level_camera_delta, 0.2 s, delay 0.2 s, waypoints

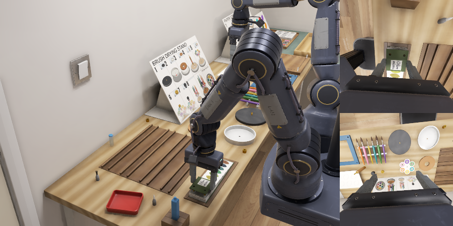R 280 519 1447, 0 100 0, -51 0 -86, 110. L 91 744 884, 0 100 0, -86 0 51, 57. Camera 790, -1 48 87, 100 2 0

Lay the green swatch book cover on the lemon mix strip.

R501500500500500500500 L501502500500500500490
